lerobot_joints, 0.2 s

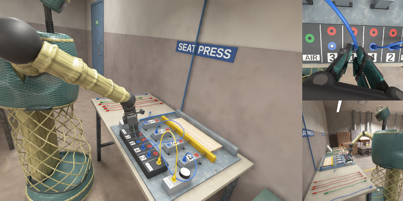R joints 126 55 31 121 -98 -46 45, 666 -321 118, 25 7 -97, 27 -96 0, 14. Torso joints 715. Base. Camera 688 -1067 649, 6 92 -38, 99 -1 12
{"j1.pos": 126.3, "j2.pos": 55.5, "j3.pos": 31.3, "j4.pos": 120.5, "j5.pos": -97.8, "j6.pos": -45.9, "j7.pos": 45.4, "grip.pos": 12, "t1.pos": 714.8, "forward.pos": 0.0, "left.pos": 0.0, "turn_left.pos": 0.0}

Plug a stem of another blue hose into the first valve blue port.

{"j1.pos": 126.3, "j2.pos": 55.4, "j3.pos": 31.4, "j4.pos": 120.5, "j5.pos": -97.8, "j6.pos": -45.9, "j7.pos": 45.3, "grip.pos": 0, "t1.pos": 714.8, "forward.pos": 0.0, "left.pos": 0.0, "turn_left.pos": 0.0}
